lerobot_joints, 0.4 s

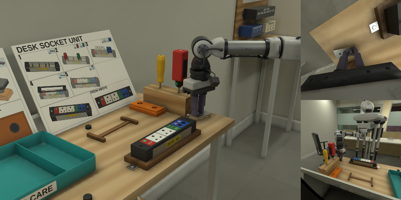R joints 47 95 -90 104 -85 89 -130, 738 43 829, 0 0 -100, -13 99 0, 20. Torso joints 543. Base. Camera -115 748 1281, 80 -48 -35, -51 -86 1
{"j1.pos": 47.1, "j2.pos": 94.9, "j3.pos": -89.5, "j4.pos": 103.9, "j5.pos": -85.4, "j6.pos": 89.1, "j7.pos": -130.4, "grip.pos": 18, "t1.pos": 543.3, "forward.pos": 0.0, "left.pos": 0.0, "turn_left.pos": 0.0}

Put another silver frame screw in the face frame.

{"j1.pos": 47.1, "j2.pos": 94.9, "j3.pos": -89.5, "j4.pos": 103.9, "j5.pos": -85.4, "j6.pos": 89.1, "j7.pos": -130.4, "grip.pos": 17, "t1.pos": 543.3, "forward.pos": 0.0, "left.pos": 0.0, "turn_left.pos": 0.0}
